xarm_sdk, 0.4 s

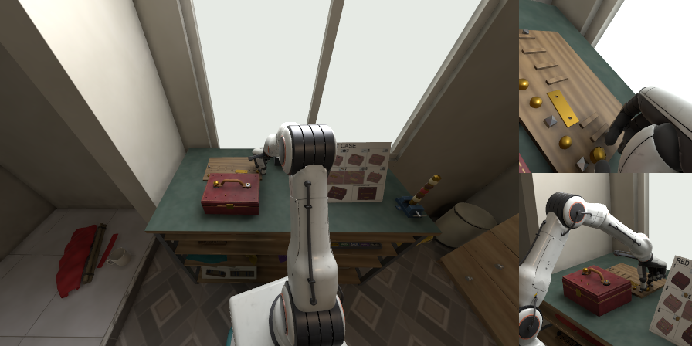R 754 -98 29, 2 0 -100, 100 7 2, 12, tips 24 43 155, 25 91 156, 9 61 105, -14 57 94, -30 56 84. Base. Camera 22 131 709, 70 -22 -68, -30 -95 0
arm.set_servo_cartesian([753.7, -98.4, 29.3, 178.8, 0.1, 93.7])
arm.set_gripper_position(76)
arm.move_thumb(24.0, 42.6, 154.8)
arm.move_index(24.5, 90.6, 156.3)
arm.move_middle(9.2, 61.4, 105.0)
arm.move_ring(-13.7, 57.3, 93.6)
arm.move_little(-30.5, 55.9, 84.3)
base.move(0.0, 0.0, 0.0)

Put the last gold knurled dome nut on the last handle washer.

arm.set_servo_cartesian([754.4, -97.1, 28.4, 178.8, 0.0, 93.7])
arm.set_gripper_position(73)
arm.move_thumb(24.4, 42.9, 155.5)
arm.move_index(24.0, 90.4, 156.3)
arm.move_middle(9.1, 61.8, 105.4)
arm.move_ring(-13.8, 57.4, 93.8)
arm.move_little(-30.2, 55.9, 84.4)
